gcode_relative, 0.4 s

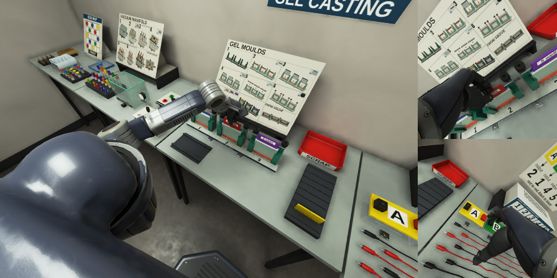R 453 -360 203, 0 0 -100, 100 0 0, 96, tips 15 -12 123, 21 106 124, 4 106 125, -13 107 122, -28 104 102. L 573 285 131, 8 1 -100, -100 2 -8, 0, tips 15 -40 125, 24 -54 125, 6 -54 126, -10 -42 56, -22 -42 51. Base. Head 37 49. Camera 96 47 617, 52 40 -75, 60 -80 0

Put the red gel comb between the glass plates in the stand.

T1 G91 G1 X-0.1 Y-0.3 Z0.0
T2 G91 G1 X0.5 Y-0.2 Z-3.2 A0.1 B0.8 C0.0 S0.0
